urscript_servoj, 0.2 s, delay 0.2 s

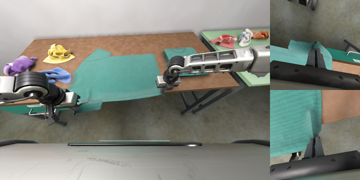R joints 84 42 -114 108 -106 64 -114, 398 -169 871, 5 0 -100, 9 -100 0, 5. L joints 79 83 -106 140 -115 73 -114, 265 286 923, 5 1 -100, -9 100 0, 3. Torso joints 480. Base. Head 0 58. Camera 109 0 1339, 53 0 -85, 0 -100 0
servoj([1.4718, 0.7329, -1.9832, 1.8887, -1.8548, 1.1247, -1.9902]) # right
rq_move(244) # right
servoj([1.3780, 1.4475, -1.8521, 2.4474, -2.0079, 1.2745, -1.9824]) # left
rq_move(247) # left
set_torso([0.480])
set_base([0.000, 0.000, 0.0000])
set_head([-0.0007, 1.0111])

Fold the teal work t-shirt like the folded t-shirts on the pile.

servoj([1.5032, 0.6584, -1.9239, 1.6987, -1.6165, 1.2240, -2.1842]) # right
rq_move(240) # right
servoj([1.5702, 1.2940, -1.7657, 2.1842, -1.6214, 1.4460, -2.1634]) # left
rq_move(254) # left
set_head([-0.0024, 1.0099])
